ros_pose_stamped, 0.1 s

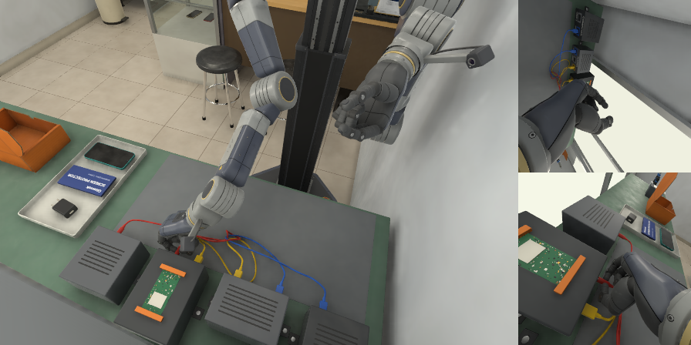R 597 -174 29, 24 6 -97, 4 -100 -5, 0, tips 17 37 105, 19 56 108, 7 45 62, -10 43 56, -22 42 51. L 462 109 442, 78 -55 28, -41 -11 91, 8, tips 15 -30 124, 16 -64 125, 6 -44 74, -10 -41 66, -21 -40 59. Base. Camera 802 85 706, -59 -18 -78, -33 94 3
right_pose: {position: {x: 0.5974, y: -0.1742, z: 0.0288}, orientation: {x: -0.992, y: -0.019, z: -0.121, w: 0.027}}
right_gripper: {position: 0.0000}
right_thumb: {thumb_x: 0.0170, thumb_y: 0.0371, thumb_z: 0.1051}
right_index: {index_x: 0.0188, index_y: 0.0557, index_z: 0.1076}
right_middle: {middle_x: 0.0066, middle_y: 0.0449, middle_z: 0.0621}
right_ring: {ring_x: -0.0103, ring_y: 0.0432, ring_z: 0.0557}
right_little: {little_x: -0.0219, little_y: 0.0418, little_z: 0.0508}
left_pose: {position: {x: 0.4621, y: 0.1087, z: 0.4421}, orientation: {x: 0.571, y: 0.183, z: 0.480, w: 0.640}}
left_gripper: {position: 0.0082}
left_thumb: {thumb_x: 0.0146, thumb_y: -0.0305, thumb_z: 0.1241}
left_index: {index_x: 0.0155, index_y: -0.0637, index_z: 0.1253}
left_middle: {middle_x: 0.0058, middle_y: -0.0437, middle_z: 0.0741}
left_ring: {ring_x: -0.0103, ring_y: -0.0405, ring_z: 0.0664}
left_little: {little_x: -0.0213, little_y: -0.0396, little_z: 0.0591}
base: {forward: 0.0000, left: 0.0000, turn_left: 0.000}

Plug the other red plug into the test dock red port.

right_pose: {position: {x: 0.6063, y: -0.1712, z: 0.0313}, orientation: {x: -0.992, y: -0.021, z: -0.123, w: 0.028}}
right_thumb: {thumb_x: 0.0211, thumb_y: 0.0606, thumb_z: 0.0891}
right_index: {index_x: 0.0240, index_y: 0.0335, index_z: 0.0886}
right_middle: {middle_x: 0.0066, middle_y: 0.0448, middle_z: 0.0621}
right_ring: {ring_x: -0.0104, ring_y: 0.0433, ring_z: 0.0556}
right_little: {little_x: -0.0214, little_y: 0.0417, little_z: 0.0509}
left_pose: {position: {x: 0.4626, y: 0.1089, z: 0.4419}, orientation: {x: 0.571, y: 0.184, z: 0.480, w: 0.640}}
left_thumb: {thumb_x: 0.0147, thumb_y: -0.0304, thumb_z: 0.1241}
left_index: {index_x: 0.0154, index_y: -0.0633, index_z: 0.1252}
left_middle: {middle_x: 0.0057, middle_y: -0.0438, middle_z: 0.0742}
left_ring: {ring_x: -0.0103, ring_y: -0.0405, ring_z: 0.0665}
left_little: {little_x: -0.0210, little_y: -0.0396, little_z: 0.0591}
base: {forward: 0.0002, left: 0.0000, turn_left: 0.000}
